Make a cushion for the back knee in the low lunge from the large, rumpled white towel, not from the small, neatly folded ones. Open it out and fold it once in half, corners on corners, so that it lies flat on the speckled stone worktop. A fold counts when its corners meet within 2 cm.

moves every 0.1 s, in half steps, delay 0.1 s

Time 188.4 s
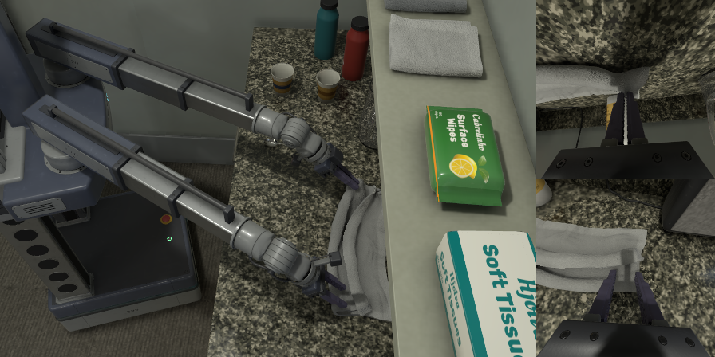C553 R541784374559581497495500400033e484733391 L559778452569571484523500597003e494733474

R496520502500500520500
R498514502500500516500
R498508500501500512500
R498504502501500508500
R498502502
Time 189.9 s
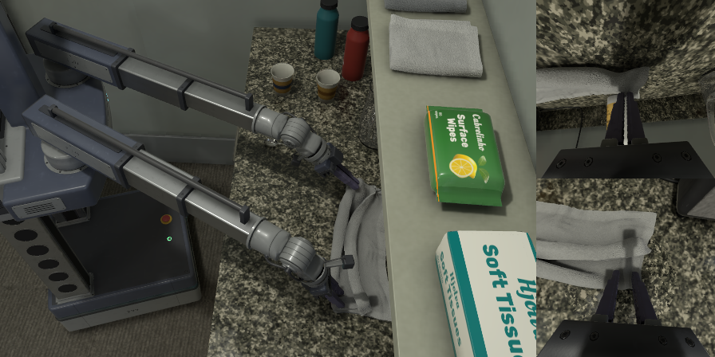C553 R541789375546589498495500400022e491733390 L559778452569571484523500597003e494733474

hold
R500496500500500500496
hold
R500496500500500500496
hold
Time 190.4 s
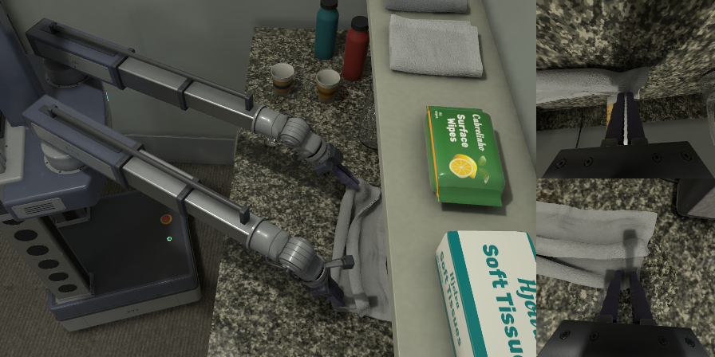C553 R541789375546589498495500400011e491733390 L559778452569571484523500597004e494733474

R500496500498500500497
hold
R500496500500500500497
hold
hold
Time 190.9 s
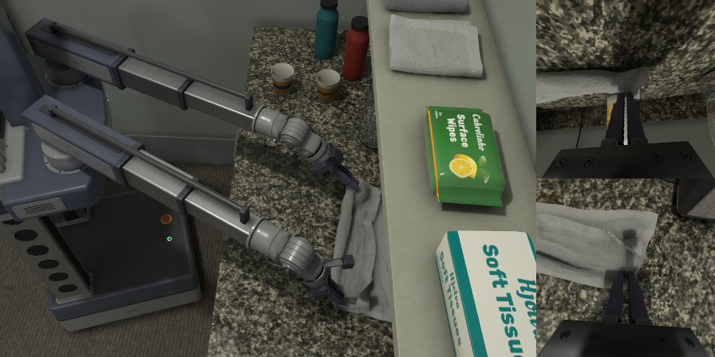C553 R541789375546589498495500400007e491733390 L559778452569571484523500597004e494733474

hold
hold
R498496502
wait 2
R500498502
R500498504
hold
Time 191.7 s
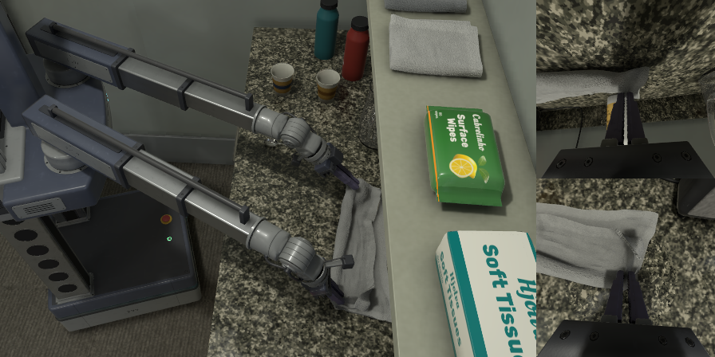C553 R541789375546589498495500400007e491733391 L559778452569571484523500597004e494733474

R500496504
hold
R500496504
hold
R500496504
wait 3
R500490502499500494500
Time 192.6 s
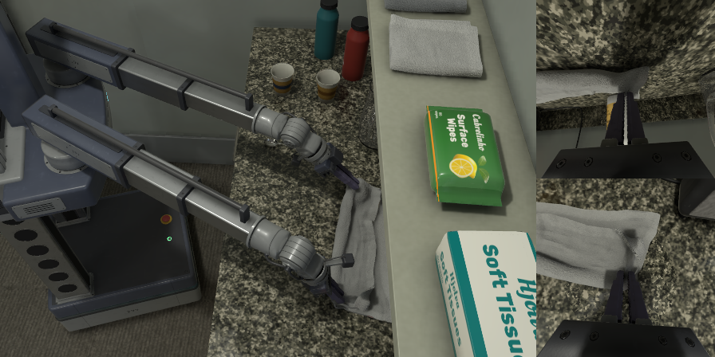C553 R541789376546589498495500400007e491733391 L559778452569571484523500597003e494733474

R500482502498500486500 L500496500
R500470502499502476500 L500494500500500498500
R502460502498502470500 L498492500
R502450502498502464500 L496490500500500496500
R502442502497502462500 L494488501499500494500
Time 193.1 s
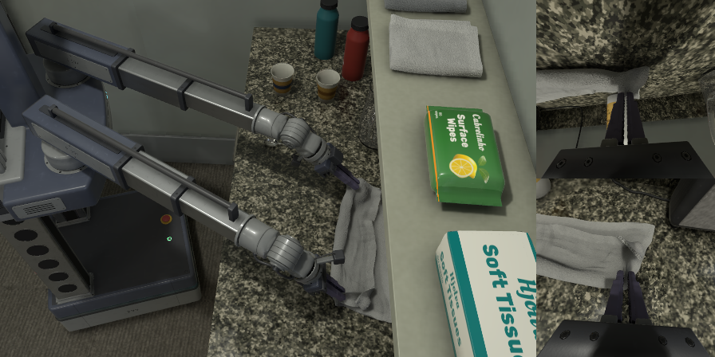C553 R541783376561579496494500400007e482733393 L559777451570570484523500597003e493733474

R502436502497502460500 L494486501497500492500
R502430502497504458500 L492484501497498492500
R502426502497504458500 L490480501497498490500
R498430502497504462500 L484480500499496490500
R482464504498504482500 L464492502500494498500
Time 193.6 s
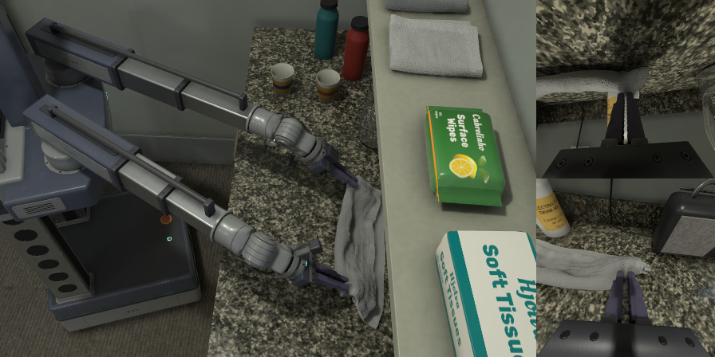C553 R542768376583556493492500400007e470733396 L557774451574565483522500598003e489733475

R463506507501504506500 L446510505501492508500
R451542508503504526500 L439526510504492518500
R448556506504504534500 L441534511505494524500
R452558506503504538500 L449536508505496526500
R456554505502504536500 L457532507503498524500
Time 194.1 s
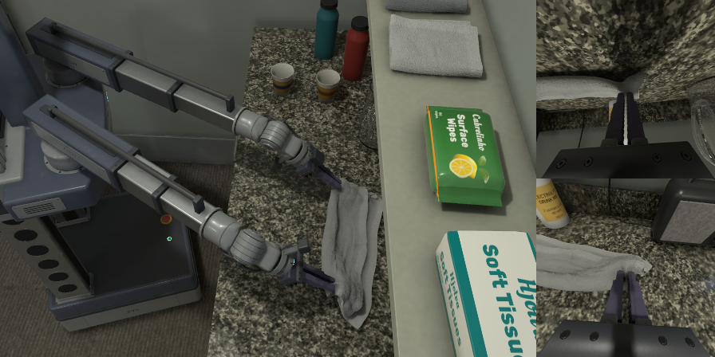C553 R532776377573568492489500401007e467733398 L544780453567574489517500599003e481733473

R461544507504502532500 L463528507503498522500
R465536506503502528500 L466524506502498520500
R468526506503500522500 L472518505502500516500
R472518505502500516500 L478512503501500512500
R482508504501500510500 L486506504
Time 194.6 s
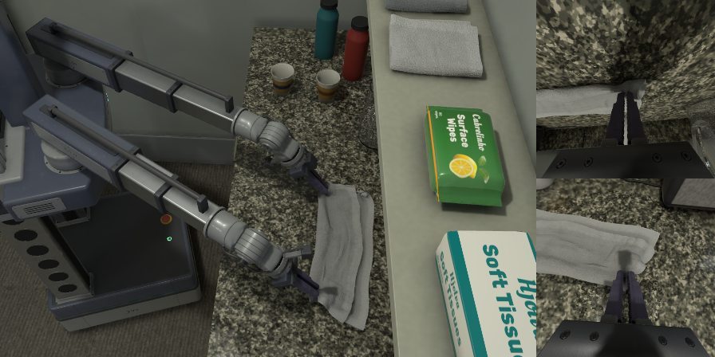C553 R524785378557582493488500401007e468733398 L537785453555583491516500599003e481733473

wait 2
L500498502500500500500
hold
R498500500500500502500
R498504498501500506500
R498506496501502508500
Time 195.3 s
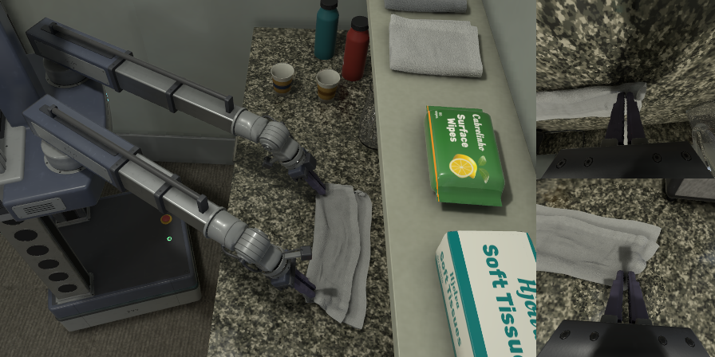C553 R523786378555583494488500401007e469733397 L537786454554584491516500599003e481733473

R500506498501502508500
R498504498501500506537
hold
R498500498500500502500
hold
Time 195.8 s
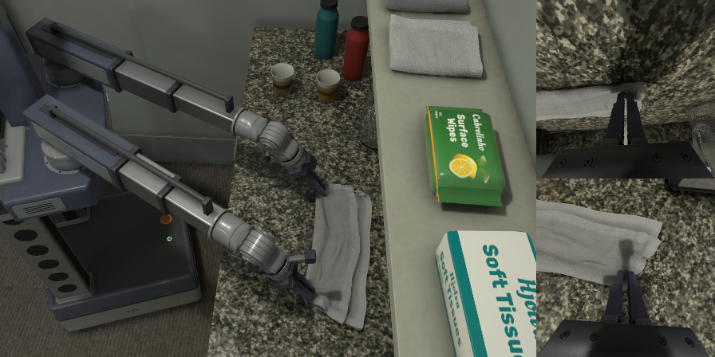C553 R523787377551586494488500401016e471733396 L537786454554584491516500599003e481733473

R500498498
hold
R500494498500500498500
R498492500500500496500
R500484498497500490500
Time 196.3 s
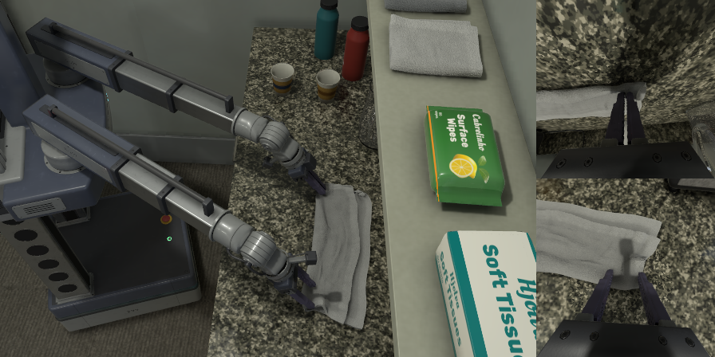C553 R523787377551586494488500401044e471733396 L537786454554584491516500599003e481733473

R504476498496500482500
R512468497497500476496
R522462495497500474500
R532462494497500474500
R540464495497500478500
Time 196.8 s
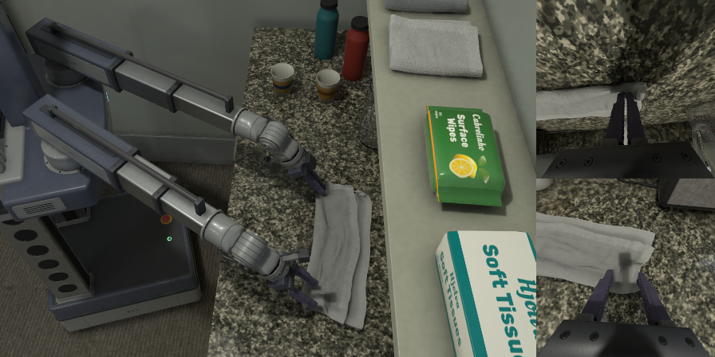C553 R526782375563577492488500401044e466733396 L537786454554584491516500599003e481733473

R544470495498500482500
R544478495499500488496
R534484496499500492500
R518490500500500496497
R504494501
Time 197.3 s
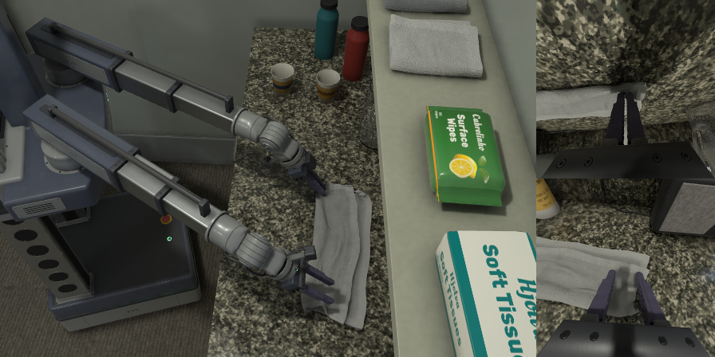C553 R535777374571569491488500401033e470733395 L537786454554584491516500599003e481733473

hold
hold
R500498500500502500500 L500500502500500502500
R502498500500504500500 L502502502500500504536
R506500497500504502500 L506504501501500506500
R506502497500504504500 L506504499
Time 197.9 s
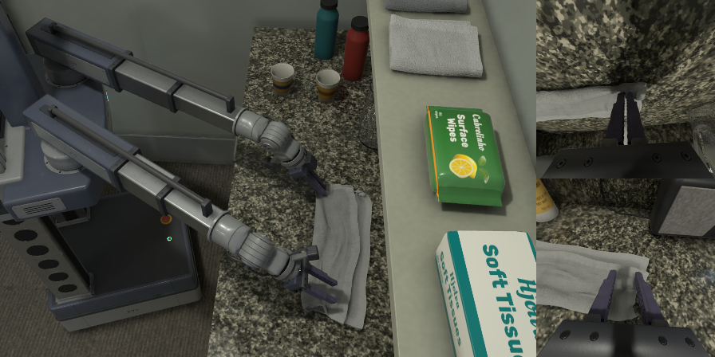C553 R536777374571570490486500401033e471733395 L537786454553585491516500599006e483733473

R505506495501504506500 L506502499500500504500
R506506497501504506500 L504500501
R506504497501504506500 L504498501
R506504497500504504500 L502496502500500498500
R505504495500504504500 L502490500499500494500
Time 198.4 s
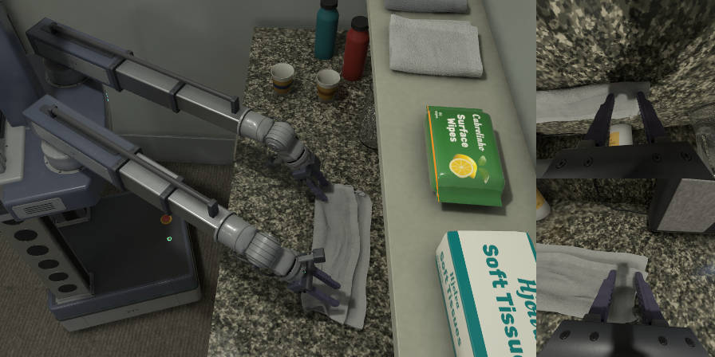C553 R537779372568573488483500401033e475733395 L538787453551586492516500599039e485733472

R505504495501504506500 L502482502499500488497
R506504497501504506500 L506472499496500480500
R506504497501504506500 L512464499495500474496
R506504497501504506500 L525462491495498474496
R505504495501506506500 L540464485497496476500
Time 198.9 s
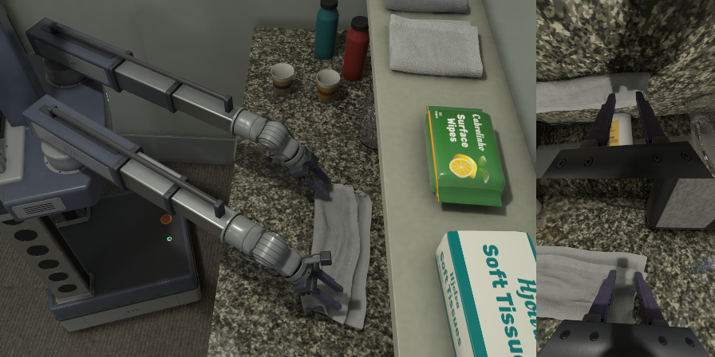C553 R539781371564576487480500402033e478733394 L541781453563577490516500599033e480733473

R505504495501506506500 L554476479498494484500
R505504495501504506500 L560488479499494492500
R505504495501504506500 L554500481500494502500
R505504495501504506500 L543510487501496508500
R506504497501504506500 L525514493501496512500
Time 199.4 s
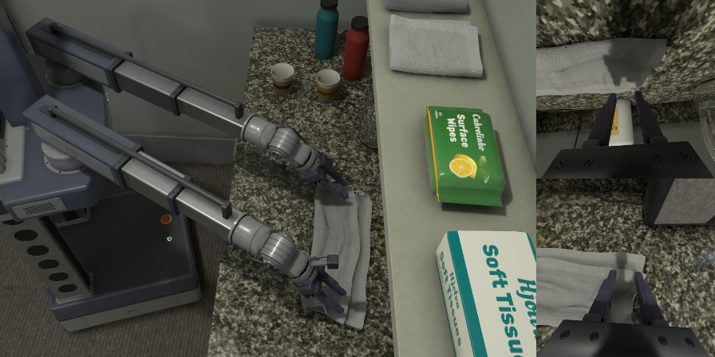C553 R540783370560579485476500403033e482733394 L553780448567574492511500599033e490733466

R504504498501504506500 L516512498501498510500
L506506499501500506500
R500498500
hold
L496498502
hold
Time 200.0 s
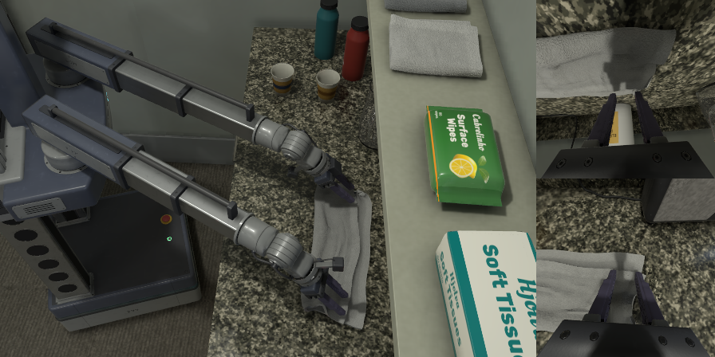C553 R541784369557580484474500403033e484733393 L555782447563577493511500599033e494733465

R498500502500500502500 L498504502500500504500
R498506502503500506500 L500512502499500510500
R500510502503500512500 L500520502500500518500
R500514502504500514500 L500524502503500522500
R500512502504500514500 L498524500503500522500
R498512500503500512500 L498520500502500518500
